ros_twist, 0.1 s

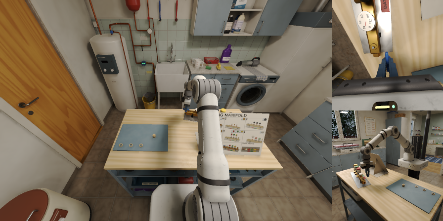R 729 -22 121, 0 0 -100, -97 23 0, 7. Base. Head 0 42. Camera 7 150 753, 74 0 -67, 0 -100 0

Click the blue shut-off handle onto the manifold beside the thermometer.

twist: {linear: {x: 0.084, y: -0.110, z: -0.014}, angular: {x: 0.01, y: 0.01, z: -0.03}}
gripper: {position: 0.000}
cmd_vel: {linear: {x: 0.000, y: 0.000}, angular: {z: 0.00}}
head: {pan: 0.00, tilt: 0.00}
